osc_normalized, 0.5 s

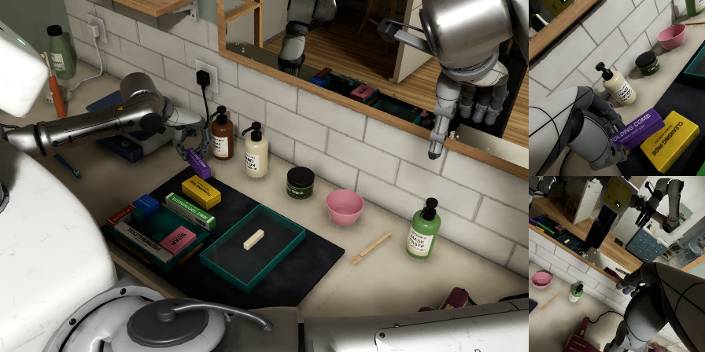R 614 -217 520, 0 0 -100, 100 0 0, 104, tips 9 -10 133, 25 112 135, 7 113 135, -11 113 131. L 652 422 109, 0 1 -100, -96 27 0, 19, tips 16 -32 134, 26 -68 135, 7 -67 135, -11 -45 62. Base. Camera -30 -447 963, 56 51 -65, 68 -73 1

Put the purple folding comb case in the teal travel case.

[0.000, 0.002, 0.000, 0.000, 0.000, 0.000, -1.00, 0.000, 0.000, 0.000, 0.000, 0.000, 0.000, 0.000, 0.000, 0.000, 0.000, 0.000, 0.000, -0.171, -0.059, 0.002, -0.002, -0.001, -0.567, 0.91, 0.000, 0.000, 0.000, 0.000, 0.000, 0.000, 0.000, 0.000, 0.000, 0.000, -0.009, -0.008, 0.000, 0.000, 0.000]
